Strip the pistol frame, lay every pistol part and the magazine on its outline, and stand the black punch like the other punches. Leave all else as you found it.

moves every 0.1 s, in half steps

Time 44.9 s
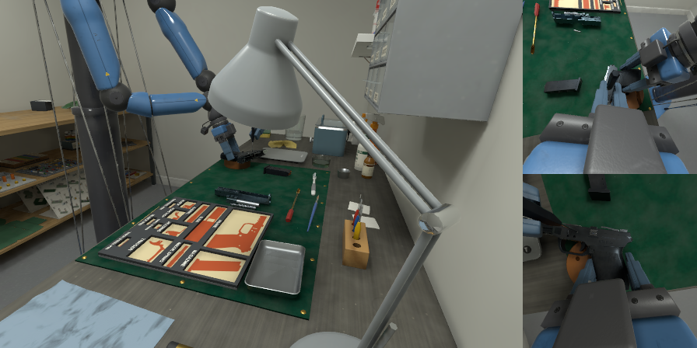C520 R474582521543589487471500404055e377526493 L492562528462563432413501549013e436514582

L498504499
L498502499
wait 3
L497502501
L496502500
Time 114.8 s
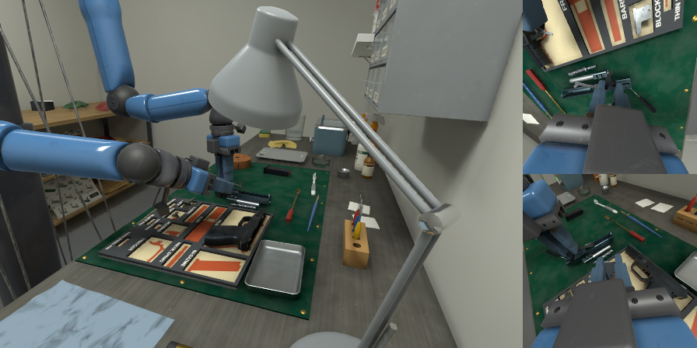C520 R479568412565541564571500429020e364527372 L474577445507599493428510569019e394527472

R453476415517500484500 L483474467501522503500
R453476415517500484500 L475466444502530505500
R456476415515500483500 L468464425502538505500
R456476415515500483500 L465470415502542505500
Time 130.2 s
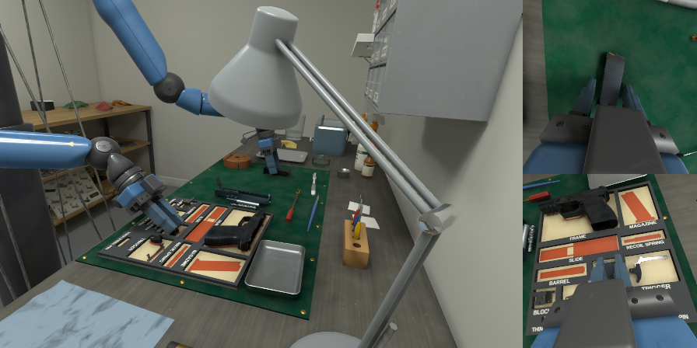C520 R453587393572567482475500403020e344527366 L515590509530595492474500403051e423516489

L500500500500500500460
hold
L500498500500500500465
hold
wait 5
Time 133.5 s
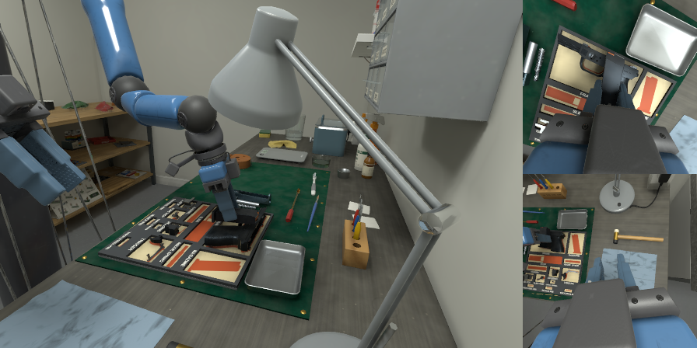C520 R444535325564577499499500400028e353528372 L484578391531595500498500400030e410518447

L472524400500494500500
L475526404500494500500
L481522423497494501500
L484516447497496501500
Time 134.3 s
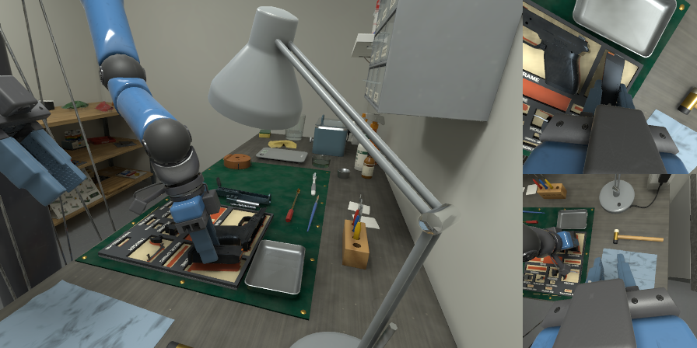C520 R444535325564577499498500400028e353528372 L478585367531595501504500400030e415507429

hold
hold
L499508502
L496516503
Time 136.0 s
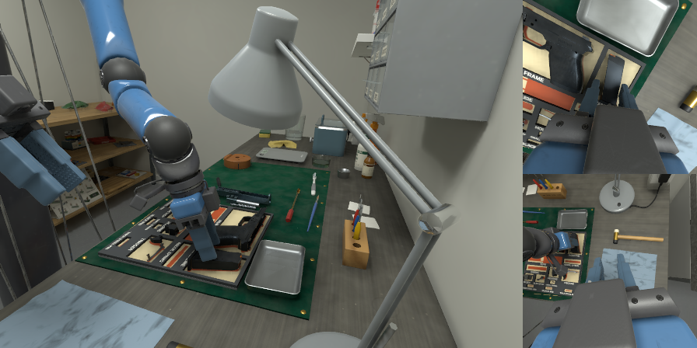C520 R444535325564577499498500400028e353528372 L478583370529596501502500400038e414510432

L514470579502512510500
L517474594501512512500
L517480599503512513500
L517486599503512511500
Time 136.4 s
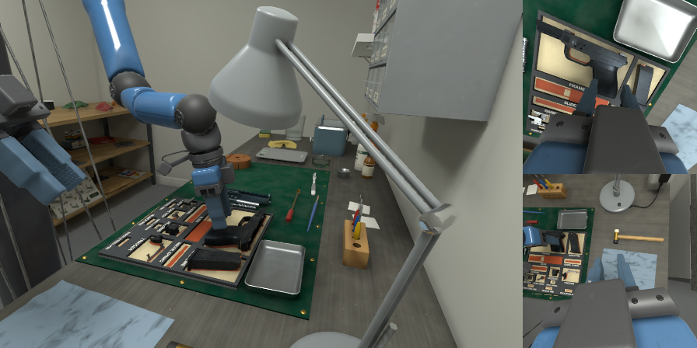C520 R444535325564577499498500400028e353528372 L481577389521598499492501400044e412517446

L518490597503510508500
L517494599502510510500
L517498599502510510500
L519500599502510510500
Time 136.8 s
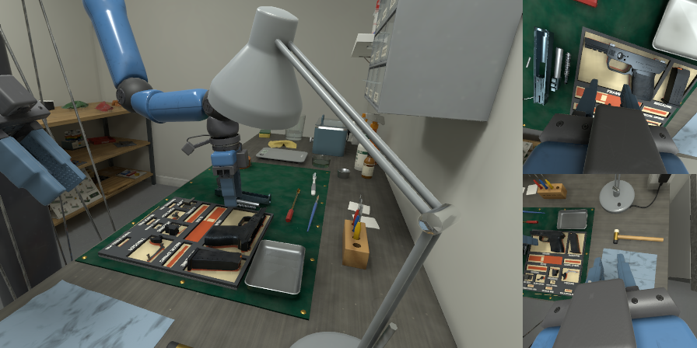C520 R444535325564577499498500400028e353528372 L485576411514599499484501401044e410521456

L519504599502510510500
L517508599503512511500
L516512596503512511500
L514516590503512511500
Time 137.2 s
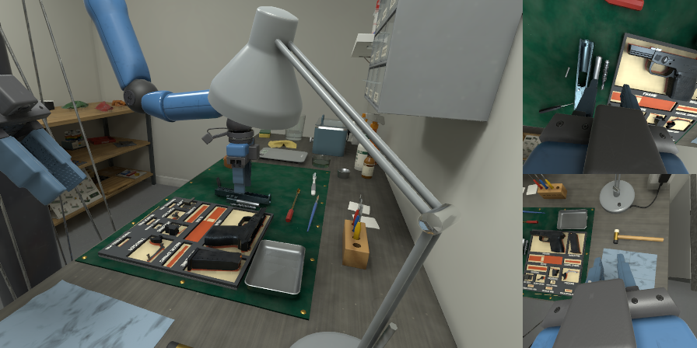C520 R444535325564577499498500400028e353528372 L489577433506600499475500403044e411522464

L513516572503510508500
L510510550502508505500
L502504526503504504500
L501500507
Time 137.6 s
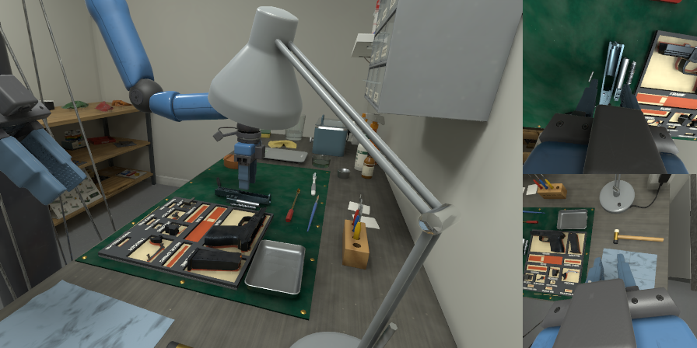C520 R444535325564577499498500400028e353528372 L491580445500600500469500405044e413521467

hold
L499500497500500500500
L498500499
hold
hold
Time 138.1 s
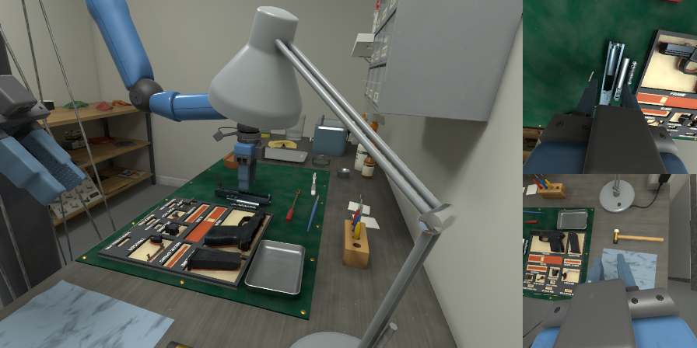C520 R444535325564577499498500400028e353528372 L491580445500600500469500405044e414521467

L499510502
L496522503
L497530501
L498532499
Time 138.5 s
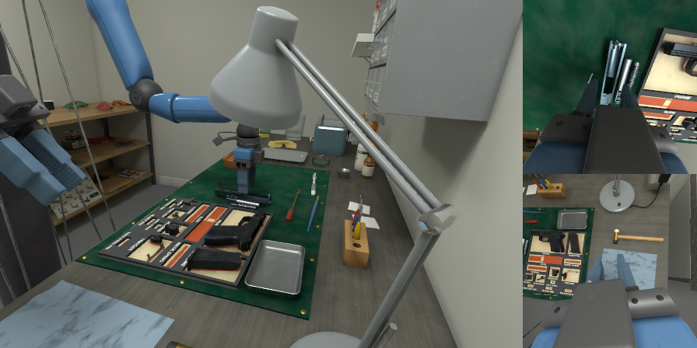C520 R444535325564577499498500400028e353528372 L490585445500600500469500405044e413521467

L500526500
L500518500
L500508500
hold
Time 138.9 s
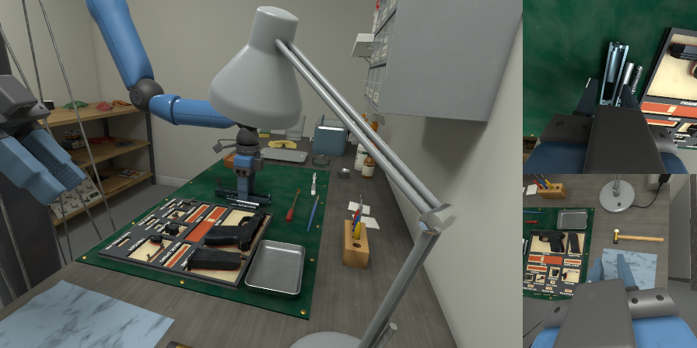C520 R444535325564577499498500400028e353528372 L490589445500600500469500405044e414521467

hold
L500498500500500500460
L500500500500500500460
L500500500500500500460
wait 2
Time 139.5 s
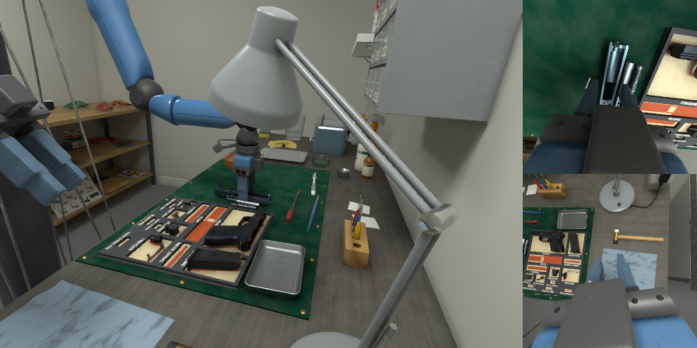C520 R444535325564577499498500400028e353528372 L490589445500600500469500405034e414521467

L500498500500500500466
hold
hold
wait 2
L500480500
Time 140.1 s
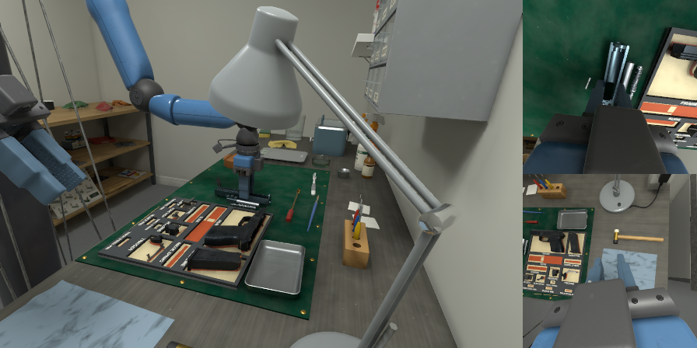C520 R444535325564577499498500400028e353528372 L490589445500600500469500405025e414521467

L498464499500498500500
L496458495500490500500
L490460488500478500500
L483468476500460500500
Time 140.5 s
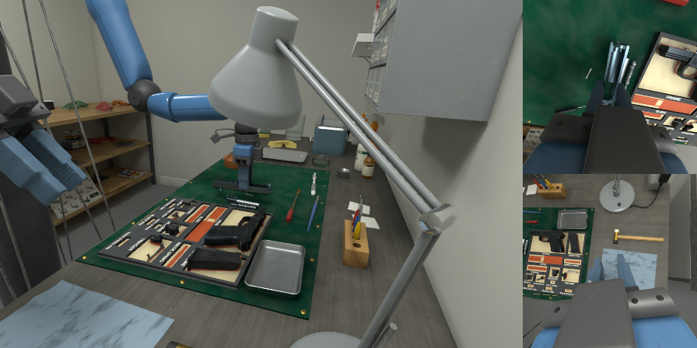C520 R444535325564577499498500400028e353528372 L489580443501600500482500402025e412522467

L477478466499446502500
L474484460501442503500
L472486454502440501500
L469490451500438500500
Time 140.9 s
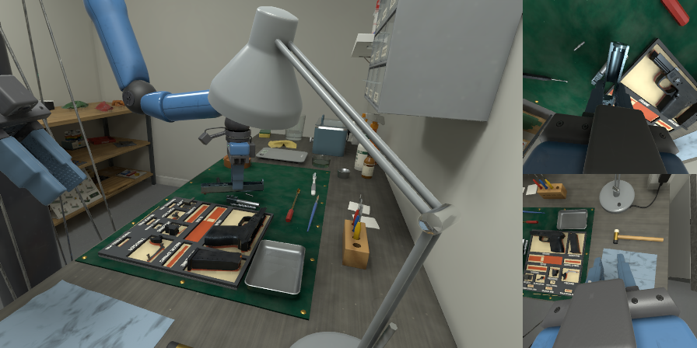C520 R444535325564577499498500400028e353528372 L483577434501600501527501404025e410522464

L467494450499440502500
L467498450499440502500
L467502450500438500500
L467508450500438500500
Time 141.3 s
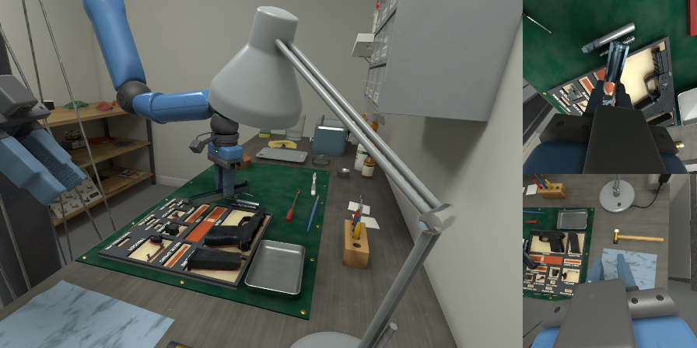C520 R444535325564577499498500400028e353528372 L476578422500600501568501427025e407523462

L468512452499440502500
L472518459497440501500
L476520463498442499500
L481518472500452500500
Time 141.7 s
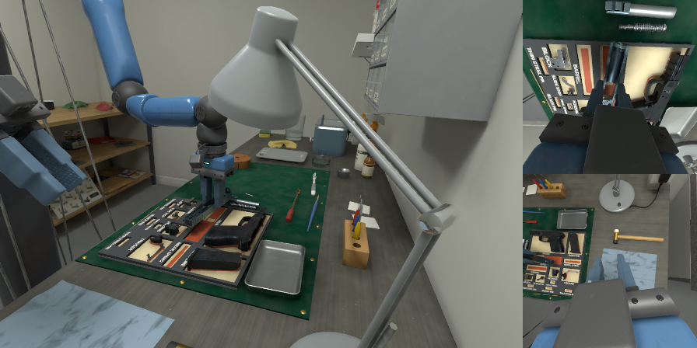C520 R444535325564577499498500400028e353528372 L470582413500600501593500464025e405523459

L488512480499466502500
L494506490497482501500
hold
hold
hold
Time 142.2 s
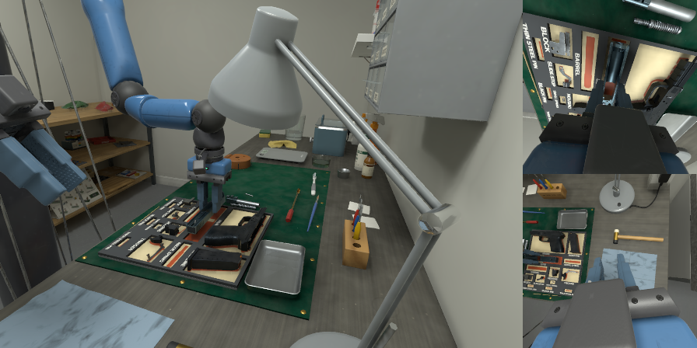C520 R444535325564577499498500400028e353528372 L469584411499600500597501475025e405523459

hold
L500504500
L501514498
L501516498
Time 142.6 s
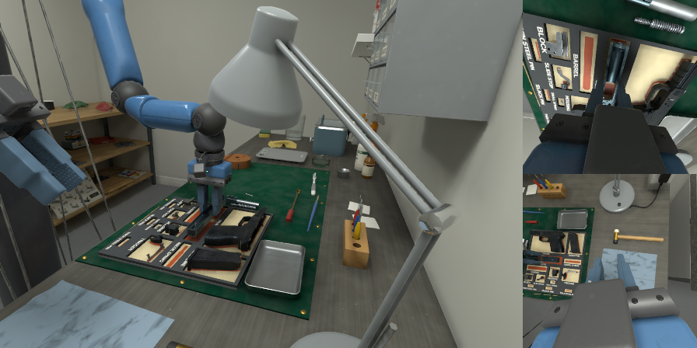C520 R444535325564577499498500400028e353528372 L469586411499600500597501475025e405523458

L501514498500498500510
L500506500500498500508
hold
hold
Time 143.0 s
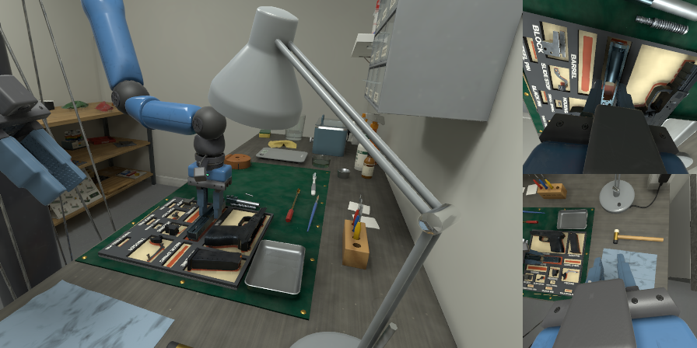C520 R444535325564577499498500400028e353528372 L470588411500600501597501476035e406523458

L498500499
hold
hold
hold
L499482502
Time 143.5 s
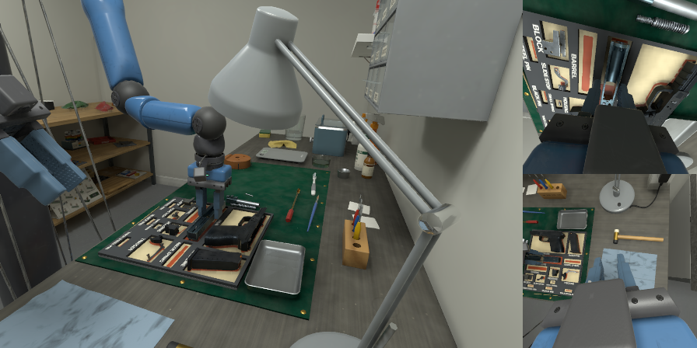C520 R444535325564577499498500400028e353528372 L469588411499600500597501476033e406523458

L501466503500504500500
L503466511502520496500
L506474519504536493500
L510480530505548491500
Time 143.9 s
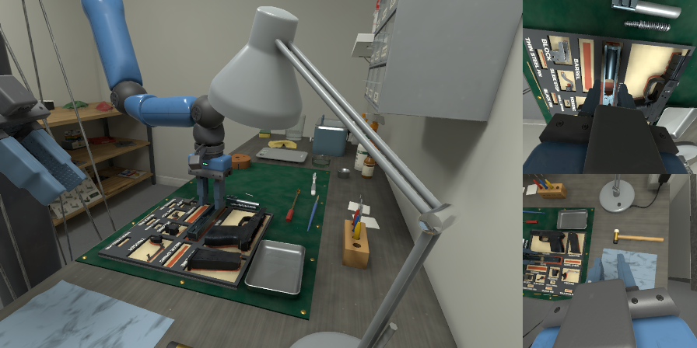C520 R444535325564577499498500400028e353528372 L470581413502600502592498462033e404523459

L511480535505554489494
L513484540506556488500
L515488541506556488500
L514492543507558490500
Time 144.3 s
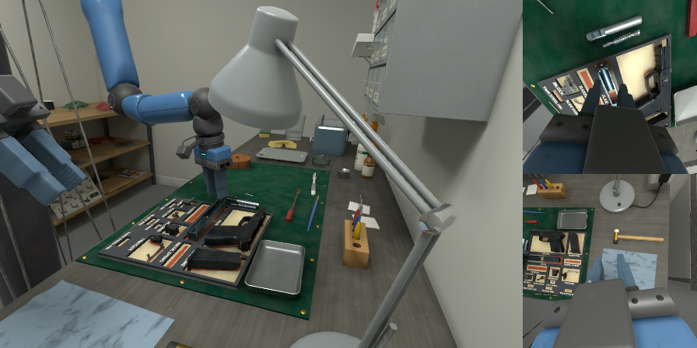C520 R444535325564577499498500400028e353528372 L473577422512599503568494427031e399525464

L514494543507558490500
L516500544506558488500
L515502546506558488500
L514506543507556490500
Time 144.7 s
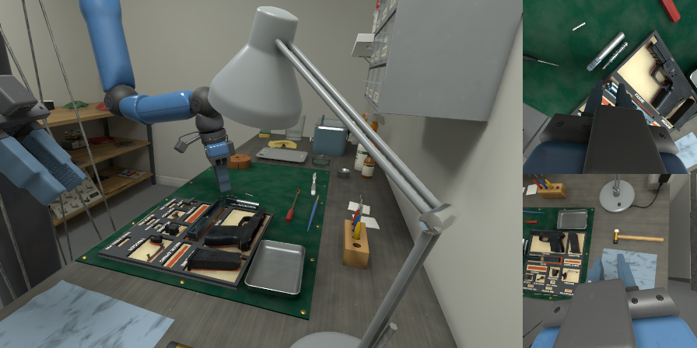C520 R444535325564577499498500400028e353528372 L476577432521598500529494404027e393527469

L512510538507556490500
L512512533506558488500
L511514531505556489500
L506514523505544491500
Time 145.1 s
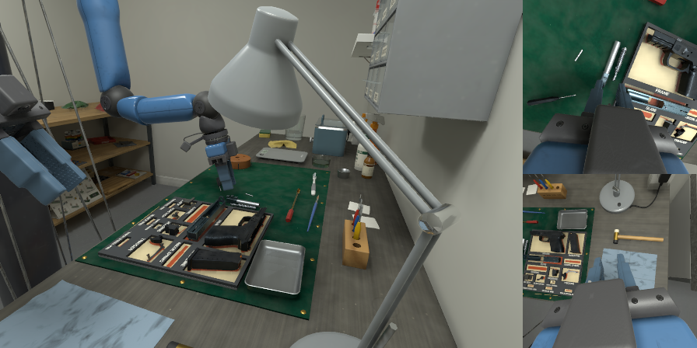C520 R444535325564577499498500400028e353528372 L479580440528596494485498401027e389527473

L503510515504530493500
L501506507502516496500
hold
hold
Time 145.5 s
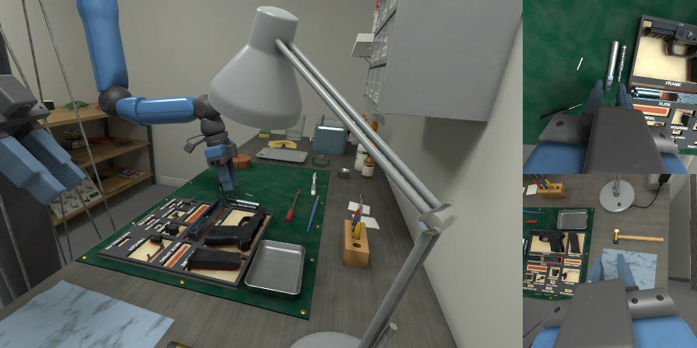C520 R444535325564577499498500400028e353528372 L479581442530595491471500404027e387527474

hold
hold
L500510500
L500522500
L500530500
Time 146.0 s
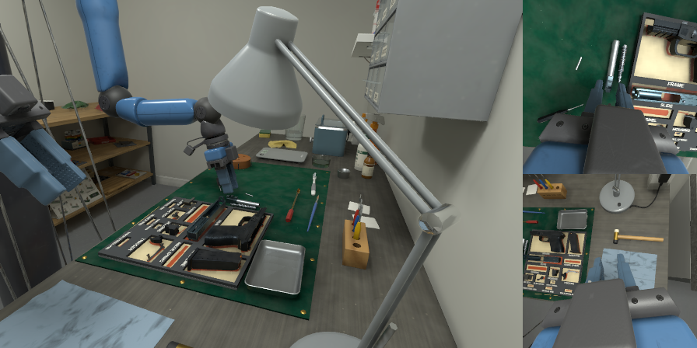C520 R444535325564577499498500400028e353528372 L480584442530595491471500404027e387527474

L500530500
L500524500
L500518500
L499510502
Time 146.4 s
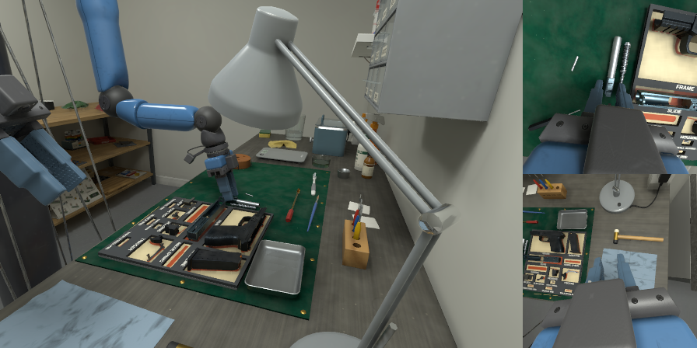C520 R444535325564577499498500400028e353528372 L480590442530595491471500404027e387527474

hold
hold
L500500500500500500473
hold
hold
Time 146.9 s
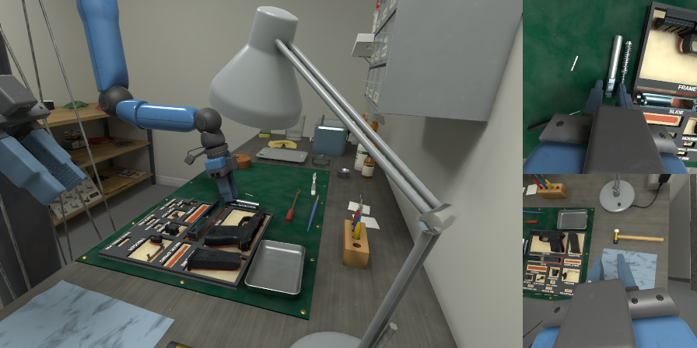C520 R444535325564577499498500400028e353528372 L480590442530595491471500404027e387527474

L500498500
hold
hold
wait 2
L500482500
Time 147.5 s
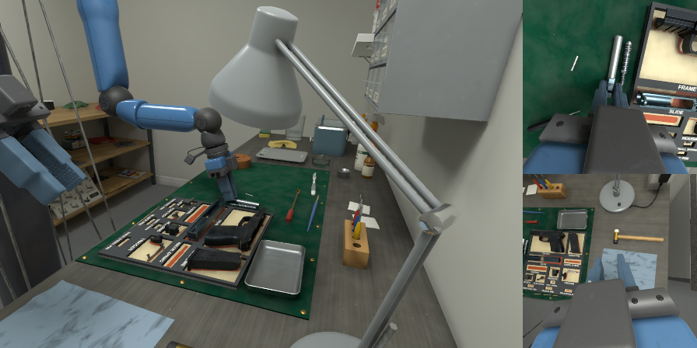C520 R444535325564577499498500400028e353528372 L480590442530595491471500404015e387527474

L499462497500496500500
L494448490500482500500
L489438483500466500500
L481434475500452500500
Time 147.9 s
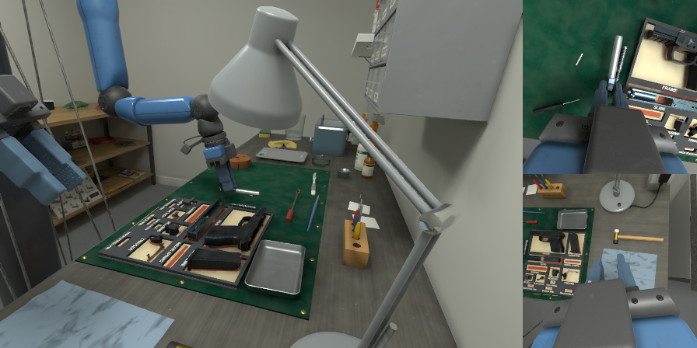C520 R444535325564577499498500400028e353528372 L478579440531595495485500401015e387527474

L476434468500444500500
L473444464500442500500
L471458460500442500500
L471474456500442500500
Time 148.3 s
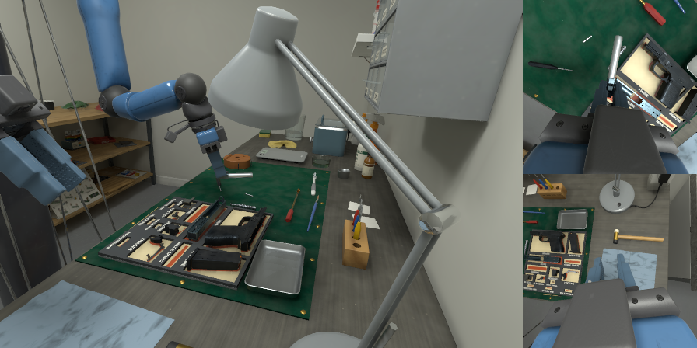C520 R444535325564577499498500400028e353528372 L472567432530595509528500404015e390527470

L469488455499442502500
L467502454499442502500
L466514456500442500500
L466528458500442500500
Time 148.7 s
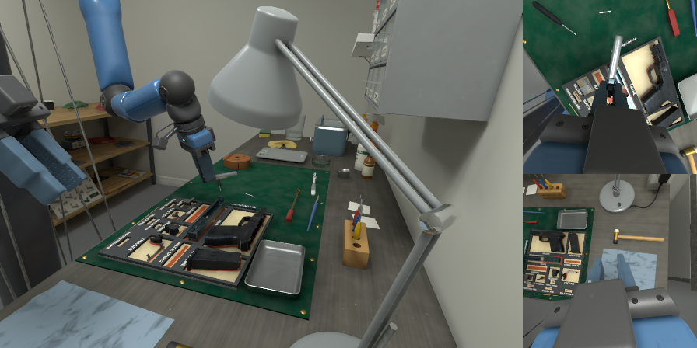C520 R444535325564577499498500400028e353528372 L465567422523595521567501426015e395526463

L469542459498442499500
L473556461498444499500
L474562467500446500500
L479556476500456500500
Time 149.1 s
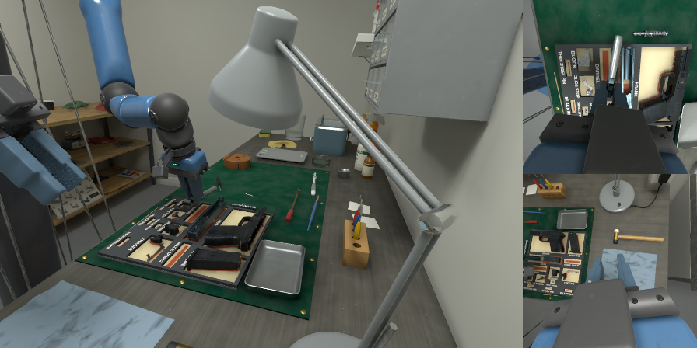C520 R444535325564577499498500400028e353528372 L459579413512595529592501461015e399524456

L486540484498470499500
L493520492498484499500
hold
hold
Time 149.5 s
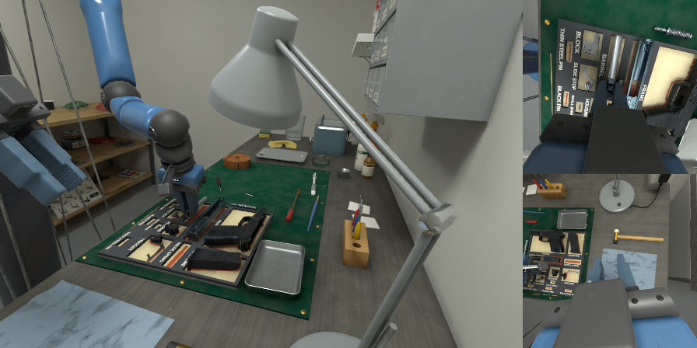C520 R444535325564577499498500400028e353528372 L457585411508595530597500475015e401523454

hold
hold
L500508500500502500500
L502516501500504500500
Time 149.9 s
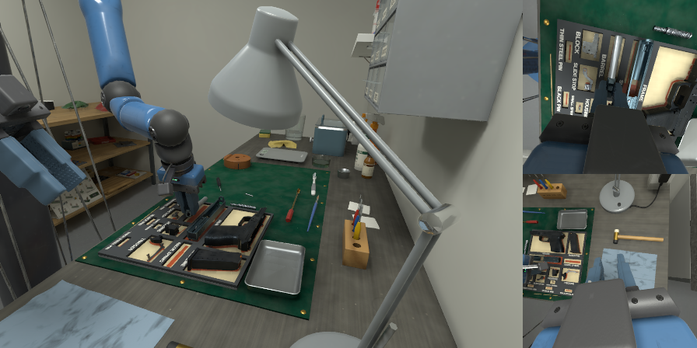C520 R444535325564577499498500400028e353528372 L457586411508595530597500474015e400523454

L500516500500504500500
L500514500500502500510
L500508500500500500508
hold
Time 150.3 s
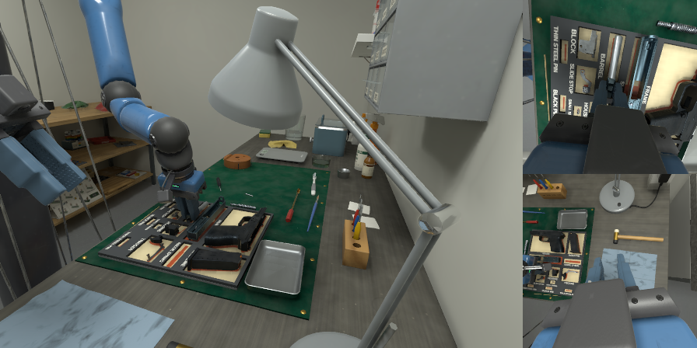C520 R444535325564577499498500400028e353528372 L457589411508595530596500473015e401523454

hold
hold
L499500502
hold
hold
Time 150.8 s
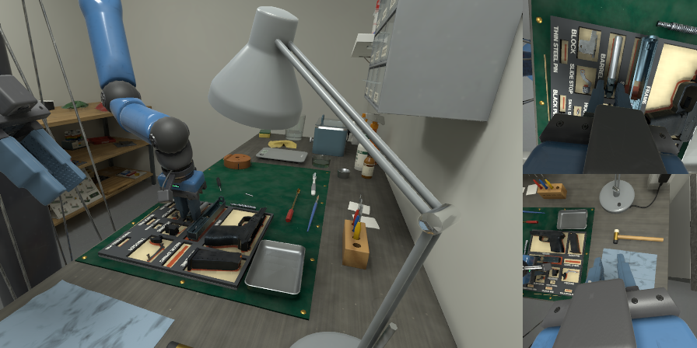C520 R444535325564577499498500400028e353528372 L457589411508595530596500473023e401523454

hold
L500482500
L502468501500504500500
L510468507498518504500
